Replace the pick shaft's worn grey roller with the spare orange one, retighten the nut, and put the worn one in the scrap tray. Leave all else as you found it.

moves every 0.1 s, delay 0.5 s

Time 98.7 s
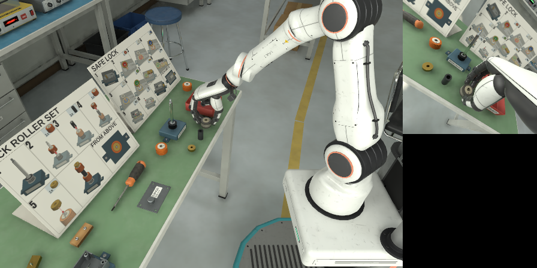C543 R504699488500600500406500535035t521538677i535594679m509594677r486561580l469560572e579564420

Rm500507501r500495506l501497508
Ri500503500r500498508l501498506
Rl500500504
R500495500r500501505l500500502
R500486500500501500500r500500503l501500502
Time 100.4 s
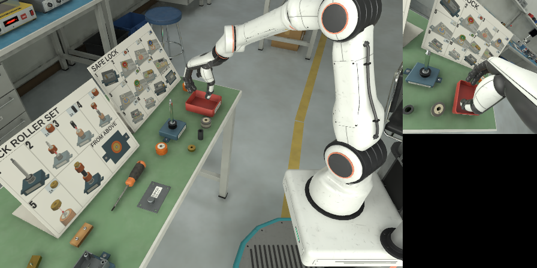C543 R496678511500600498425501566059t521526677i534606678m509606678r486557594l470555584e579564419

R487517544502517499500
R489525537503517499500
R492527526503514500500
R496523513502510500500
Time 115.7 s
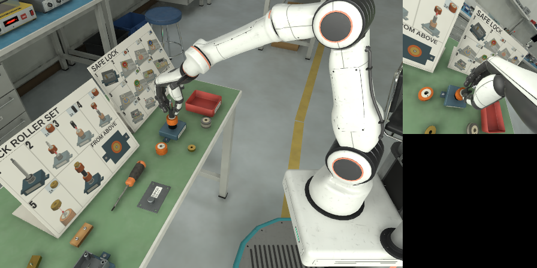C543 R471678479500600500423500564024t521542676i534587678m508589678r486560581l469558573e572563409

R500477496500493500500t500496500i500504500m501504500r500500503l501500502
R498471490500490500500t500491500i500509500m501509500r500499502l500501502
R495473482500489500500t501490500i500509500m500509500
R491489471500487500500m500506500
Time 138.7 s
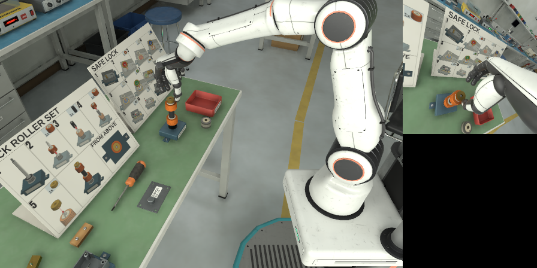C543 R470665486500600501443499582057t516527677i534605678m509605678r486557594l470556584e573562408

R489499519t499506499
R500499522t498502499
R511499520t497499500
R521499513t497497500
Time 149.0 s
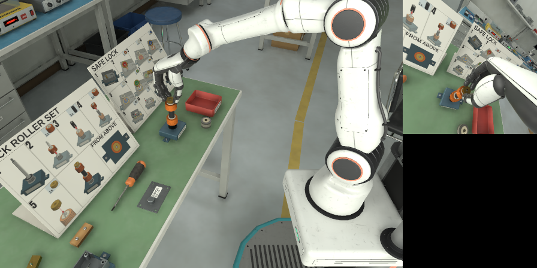C543 R471664479500600500418500557021t521544678i534587679m509585678r486557593l470556585e577561407

R500498500500517500500t508536486r500501496l500501497
R500498500501517500500
R500498500501517499500t511536486r500501497l500501497
R499498500501517499500
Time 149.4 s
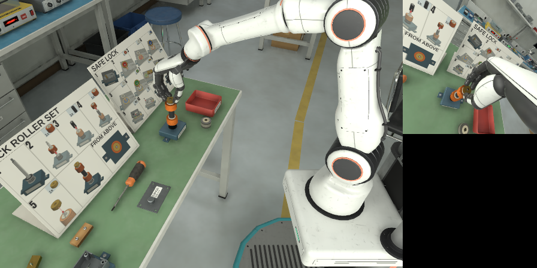C543 R471665479500600500420500560018t520547675i534587677m508585676r486557588l470557579e577561407

R499497501501517500500t513535486i495482493m500486494r499502498l500501498
R499497501501517500500
R499497501501517500500t516536486r499502498
R500497501501517500500
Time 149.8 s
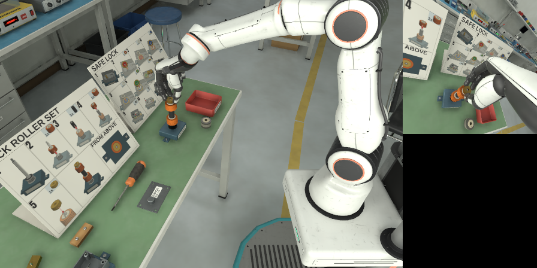C543 R471665479500600499436500577016t516548675i535586677m508585676r486558583l470558575e576561405

R500498501501516500500t519536485i496482493m499485493l500500499
R501498502500513499500
R502498502500509500500
R502499502501507500500
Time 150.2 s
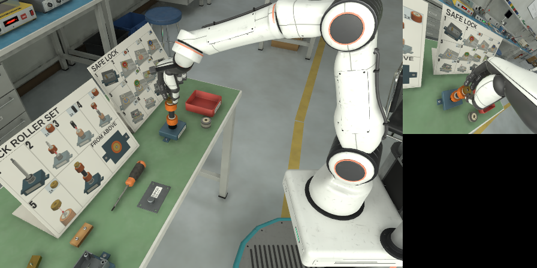C543 R471665479500600500457500590016t513548675i534586677m508585676r486560580l469559573e573561404

R502500502501507500500t516534486i496482493m500482492
R501504501500507499500t504526489i498489496m500486493
R501504501500507499500
R502505501500507500500
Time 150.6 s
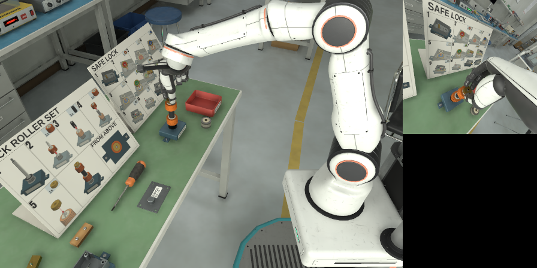C543 R471664478500600500476500597016t516549675i534585677m508586677r485561579l468559572e570563405

R502505501501506500500
R502505501501506499500
R502505501500507499500
R502505501500507499500
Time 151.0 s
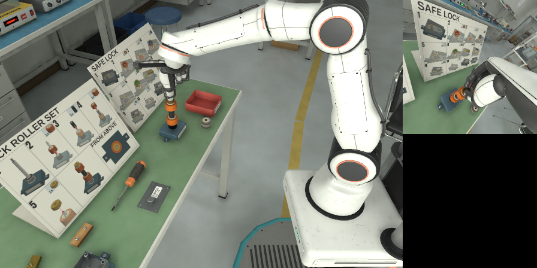C543 R471663479500600500485500599004t521556673i533579675m508584677r485561579l468559572e568563405

R503505501500507499500
R503505501500511500500
R503505501500515500500
R503505500500517499500
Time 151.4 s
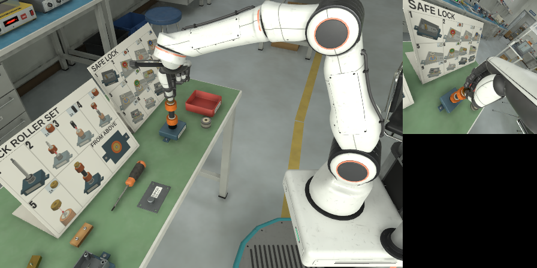C543 R471663479500600500493500600004t519556673i533579675m508584677r485561579l468559572e566564405

R503505500500517499500
R503505500500513499500
R503505500500509499500
R504505499499507499500
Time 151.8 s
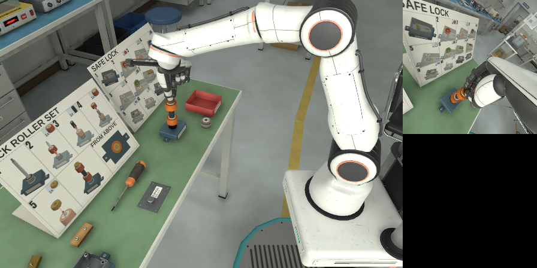C543 R470663479499600500504500600004t517556673i533578675m508584677r485561579l468559572e564565406

R504505499499507499500
R504505499499507499500
R504504499500506500500
R504504499499504500500
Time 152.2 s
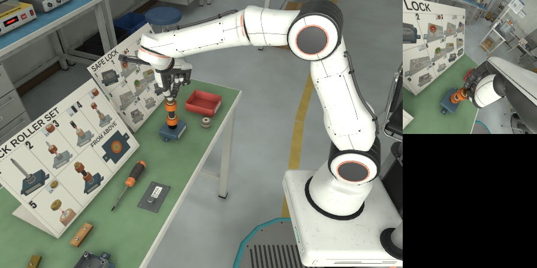C543 R470663479499600501525499597003t514556673i533577675m508584676r485561579l468559572e558568407

R504504499499503499500
hold
hold
Rt512524491i498493497
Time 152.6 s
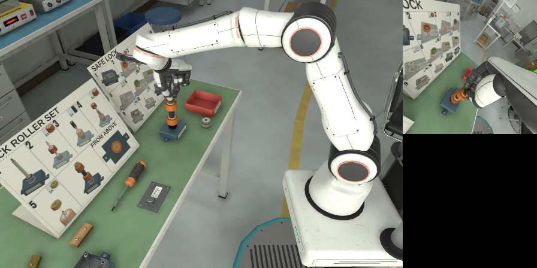C543 R470663479500600501533499594003t513556673i533577675m508585677r485561579l468559572e556570408

R504503499t511513496i499501500m500492496r500499502l501499502
R504501499t509491502i500514502m500506500r500497509l501498507
R504499499t509476504i501523503m500516501l502496509
Rt507473504i501523503m500518502r500499505l501498509
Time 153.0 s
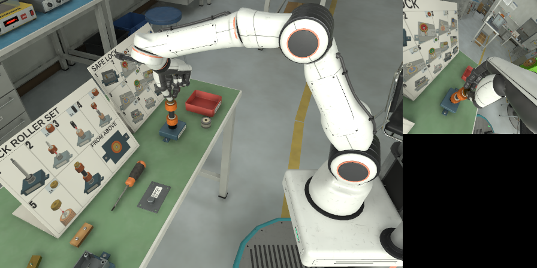C543 R470663479500600501536499593003t512556672i533576675m508585677r485561579l468559572e555570408

R501500500t503477502i500513501r500500503l501499506
Rt500493500i500504500r500500503l500500503
R501498500t499500500r500500503
R501499500500499500500i500499500r500500503
R501499499500493500500r500500503
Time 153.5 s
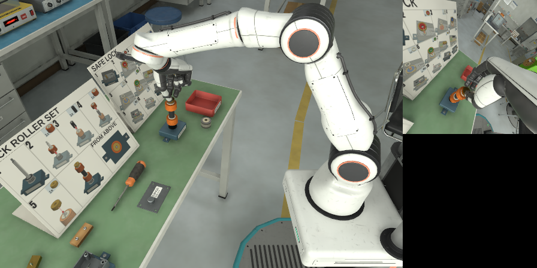C543 R471663479500600500536500593021t520548674i533590677m509592677r486558587l469556579e555570408

R501498499500486501500t500501500r500499502l501500500
R502497500500483501500
R502497500500483501500
R501498499500483501500
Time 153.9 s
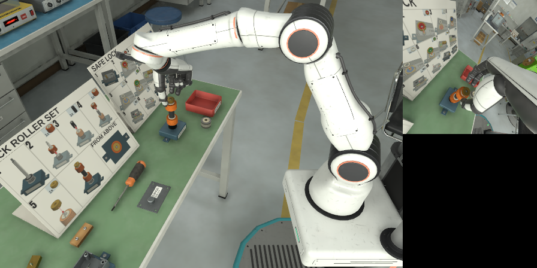C543 R471663479500600500537500593053t522529676i534603678m509603678r486558591l469555584e555570408

R501498499500483500500
R501498500500483500500
R501498500500483501500
R501498499501483501500
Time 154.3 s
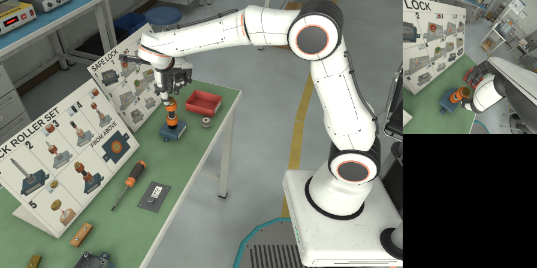C543 R471663479500600500523500597051t521530676i534602678m509603678r486557594l470555584e560567407

R501497499501483501500
R501498500500483501500
R501498500499483501500
R501499499499483501500
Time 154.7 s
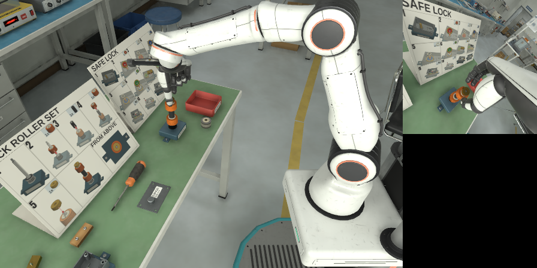C543 R471662479501600500494500600051t521530676i534602678m509603678r486557594l470555584e566564405

R501499499500483501500
R501500500500483500500
R501499500500483500500
R501500500500483501500
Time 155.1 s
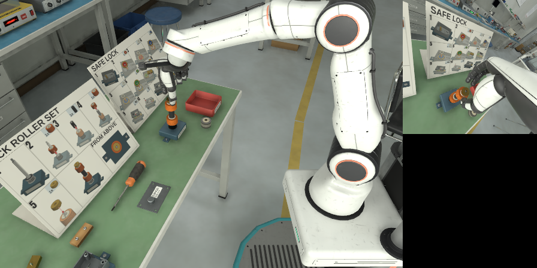C543 R471662479501600500468500595051t521530676i534602678m509603678r486557594l470555584e572562404

R502500500499484501500
R502500500499483501500
R501500499500484501500t500502500i500498500m500498500
R500502500500489501500t500508500i500492500m500492500
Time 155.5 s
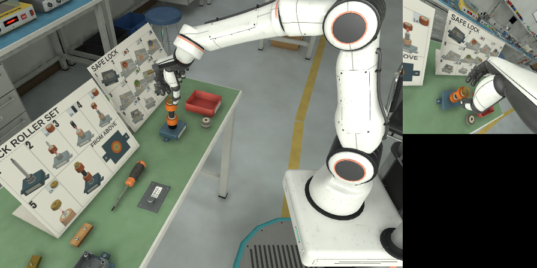C543 R471662479501600500444500583051t521530676i534602678m509603678r486557594l470555584e575561404

R500505500499494501500t500511500i500489500m500488500
R501505500t500511500i500488500m500488500
Rt500510500i500488500m500488500
R501500499500500500500t500510500i500489500m500489500
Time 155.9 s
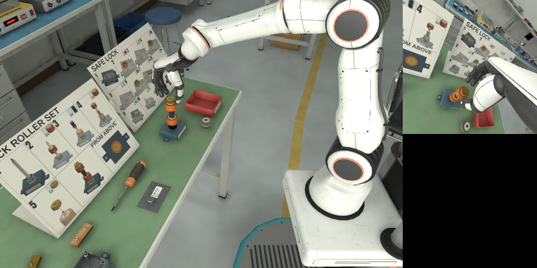C543 R471662479501600500425500566051t521530676i534602678m509603678r486557594l470555584e577560405

Rt500504498i499498499m500499499
Rt502519493i498492496m500495495r500501497l500501497
Rt504533486i497486493m499488492r500500496l501500496
R500499499t503527491i498487495m499489495r500500496l501501496
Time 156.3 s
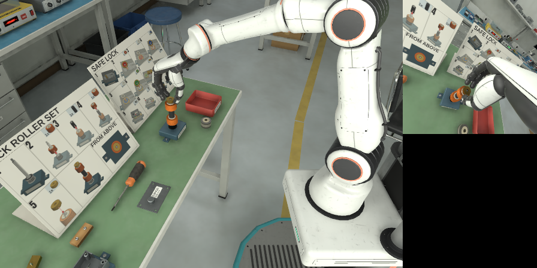C543 R471664479500600500418500557028t522541677i534591678m509591678r486557594l470555584e577561407

Rt503524492m499490496r500500496l501501496
R500498500500504500500t504529489i497484494m500488494r500500496
R500498500500510500500t505533487i497483494m500486494r500501496l501501497
R500498499500514500500r500501496l500501497
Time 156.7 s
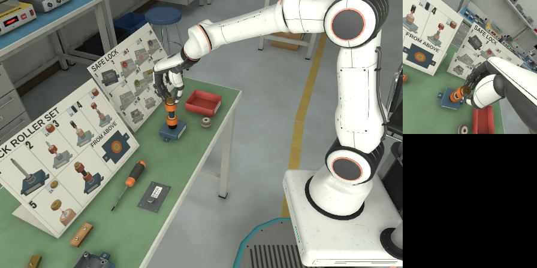C543 R471664479500600500418500557021t521544677i534587678m509586678r486557594l470555584e577561407

R500498499501516500500t507535486i497481493m499483493r500501496l500501497
R500498500501517500500i497481494r500501496l500501497
R500498500500517500500
R500498500500517500500t512536487i496483494r499502498l500501498
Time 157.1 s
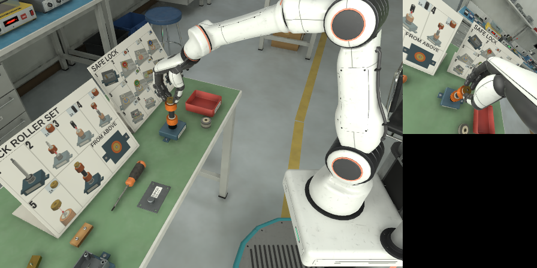C543 R471665479500600500419500558019t520546675i534587677m508585676r486557587l470557578e577561407

R500498500501517500500
R500498500501516500500
R500498501501516500500t515535486i496483493r500502499
R500498501501517500500
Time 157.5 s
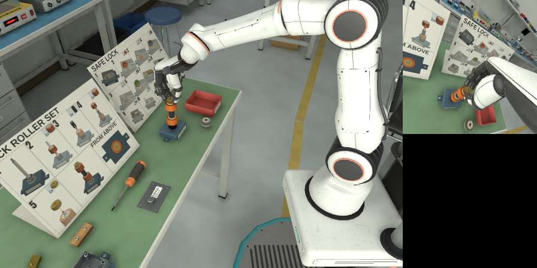C543 R471665479500600500434500575018t516546675i534585677m509586677r486558582l469558574e576561405

R501499501501517499500
R501501501501517499500
R501504500500517499500t503525490i498489496
R502504500500517499500
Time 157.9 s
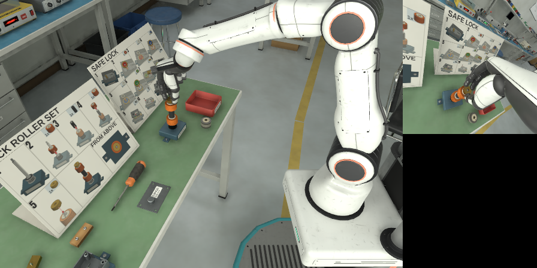C543 R471665479499600499454500589016t515547675i534584677m508585677r486560580l469559573e574561404

R502504500500517499500
R502505500500517499500
R503505500500517499500
R503505500499517499500
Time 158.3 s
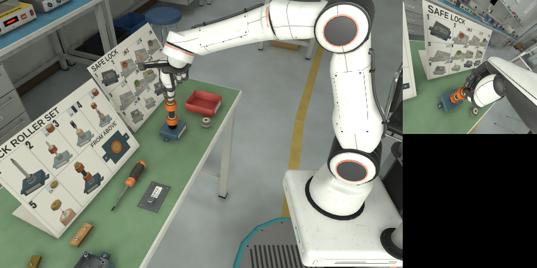C543 R471663479499600500477499597004t521556673i533579675m508584677r486561580l469559572e570562405

R503505499499517499500
R503505499499517499500
R503505499499518499500
R503505498499514499500
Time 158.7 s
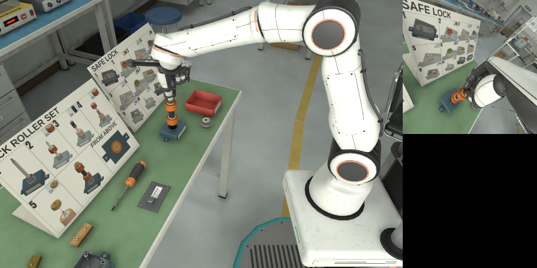C543 R470663479499600500498499600003t517556673i533577675m509584677r486561580l469559572e565565406

hold
hold
R503504498t512524491i498494497m499485493
R503503498t511513496i499501500m499493496r500499502l501499502
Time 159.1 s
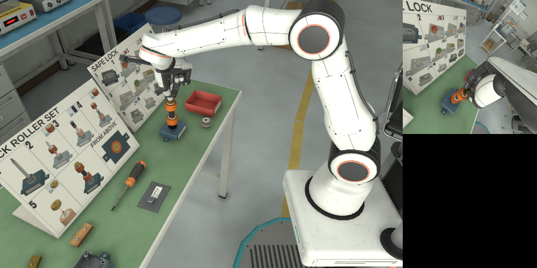C543 R470663479499600501525500597003t514555673i533576675m509584676r486561580l469559572e558568407

R503501498t510491502i500515503m500507500r500495505l501499505
R503499498t509476504i501522503m500516501r500497512l501497510
R502498500t507473504i502524502m500518502r500498510l500498506
R501499500500501500500t502479502i500513501m500511501
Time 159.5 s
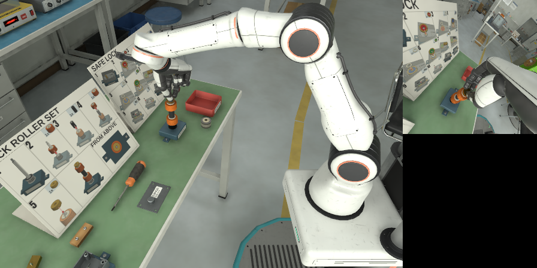C543 R470663480499600501536499593002t512556673i533575675m509584677r486561580l469559572e555570408

Rt500494500r500500503l500500502
hold
R502499500500499500500t499502500l501500502
R502499500500493500500l501500502
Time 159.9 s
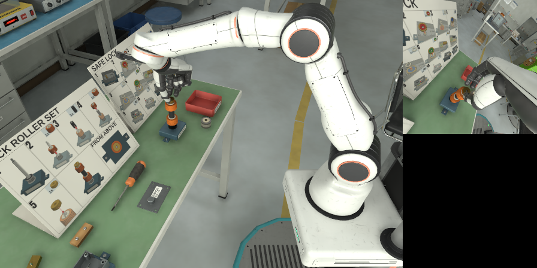C543 R471663479500600500536500593033t521541676i534594678m509596677r486557589l470556580e555570408

R501499499500486500500l501499501
R501498499500483500500l500499501
R501497500500483500500
R501498500500483500500
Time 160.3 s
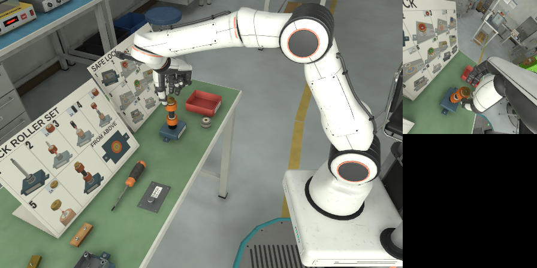C543 R471663479500600500537500593052t522530676i533603678m509602678r486557594l469556583e555570408

R501498499500483501500
R501498499500483501500
R502497500500483501500
R502498500500483501500
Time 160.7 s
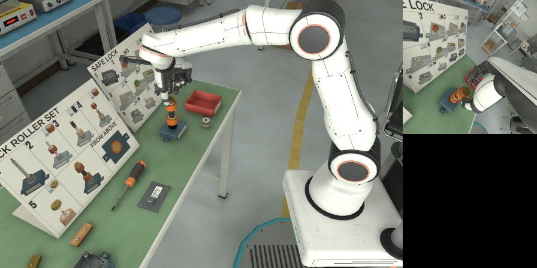C543 R471663479501600500517500599051t521531676i533603678m509602678r486557594l470555584e559568407

R502498499500483501500
R501499499500483501500
R501499500500483501500
R502499500500483500500
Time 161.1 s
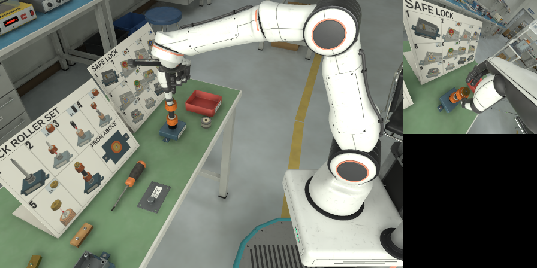C543 R471662479501600500491500600051t521531676i533603678m509602678r486557594l469555585e566564405

R502499500500483500500
R501500499499483501500
R501500500499483501500
R501500500500484501500
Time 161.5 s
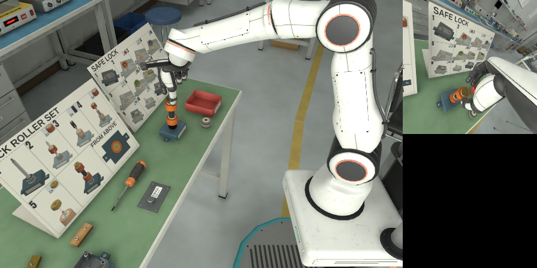C543 R471662479500600500468500595051t521531676i533603678m509603678r486557594l469555585e572562404

R501500499500484501500
R501500500499483501500
R501500500499484501500t500502500i500497500m500498500
R501502500500489501500t500508500i500491500m500492500
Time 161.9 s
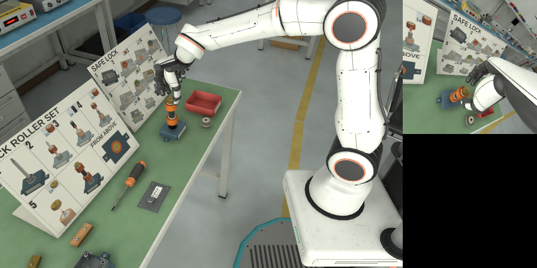C543 R471662479501600500441501581051t521531676i533603678m509603678r486557594l469555585e575561404

R501505500500493501500t500512500i500488500m500489500
R501505500t500511500i500487500m500488500
R501502499499500500500t500510500i500487500m500488500
Rt500510500i500494500m500489500
